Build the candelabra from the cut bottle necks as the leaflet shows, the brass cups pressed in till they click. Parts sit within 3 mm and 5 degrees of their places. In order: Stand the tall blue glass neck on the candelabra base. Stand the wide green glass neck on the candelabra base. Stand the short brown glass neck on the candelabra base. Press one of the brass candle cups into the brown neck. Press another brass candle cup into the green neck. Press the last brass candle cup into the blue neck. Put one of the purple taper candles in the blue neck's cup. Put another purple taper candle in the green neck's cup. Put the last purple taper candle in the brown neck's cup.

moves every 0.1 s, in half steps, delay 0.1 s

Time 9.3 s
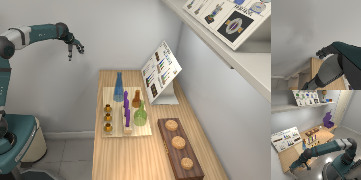C536 R411646538500600500537500593096t515488623i521606624m504606625e371587427

hold
R500496500
R500488500e500488500
R500478500e500476500
R500468500e500464500
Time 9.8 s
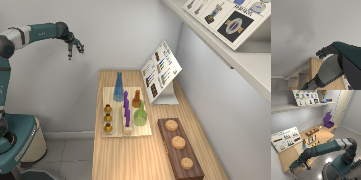C536 R411643538500600500537500593096t515488623i521606624m504606625e371585427

R500458500e500458500
R500448500e499454498
R501442497e499454498
R501448497e499456498
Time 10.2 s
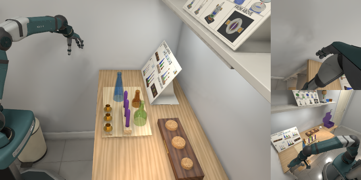C536 R411635538500600500537500593096t515488623i521606624m504606625e371578427

R500456500e500458500
R500462500e500458500
R500458500e500458500
R500456500e500458500
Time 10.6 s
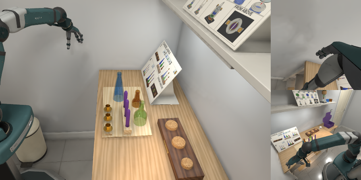C536 R411624538500600500537500593096t515488623i521606624m504606625e371567427

R500458500e500458500
R500458500e500458500
R500456500e500458500
R500458500e500458500
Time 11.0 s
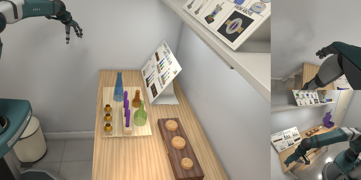C536 R411615538500600500537500593096t515488623i521606624m504606625e371558427

R500460500e500458500
R500458500e500458500
R499456498e500458500
R499458498e500458500
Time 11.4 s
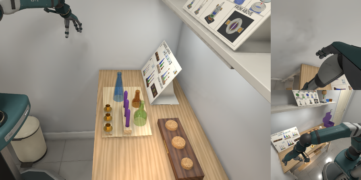C536 R411607538500600500537500593096t515488623i521606624m504606625e371551427

R500460500e500458500
R502460499e500458500
R502464499e500458500
R500472500e500460500
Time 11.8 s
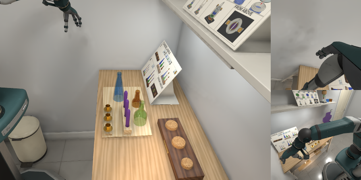C536 R411598538500600500537500593096t515488623i521606624m504606625e371540427

R500484500e500474500
hold
hold
hold
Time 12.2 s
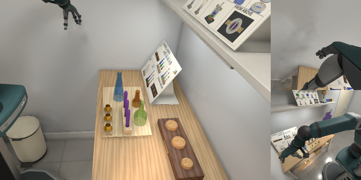C536 R411596538500600500537500593096t515488623i521606624m504606625e371537427

hold
hold
B504500496
B515500482
R503500498 B530499464
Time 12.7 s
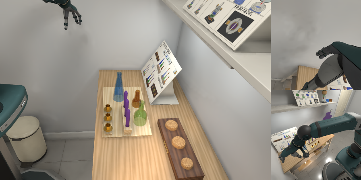C536 R412596537500600500538500593096t515488623i521606624m504606625e372537427

B542498451
R508500497 B543498451
B534499462
B518500480
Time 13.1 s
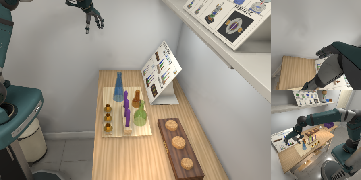C536 R449596525500600500550500587096t515488623i521606624m504606625e391537422

hold
R494498502
hold
hold
